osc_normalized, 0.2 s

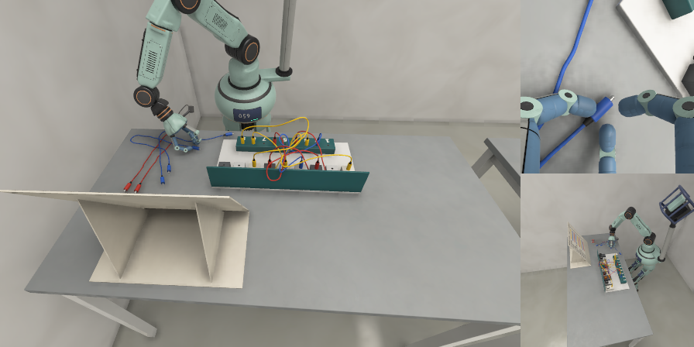R 346 -232 21, 25 53 -81, 95 0 30, 26, tips 0 -21 133, 18 11 133, -18 11 133. Base. Camera 1130 -36 688, -67 6 -74, 11 99 -2

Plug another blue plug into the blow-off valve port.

[0.007, 0.011, -0.062, 0.000, 0.000, 0.000, 0.63, 0.000, 0.000, 0.000, 0.000, 0.000, 0.000, 0.000, 0.000, 0.000, 0.000, 0.000, 0.000]
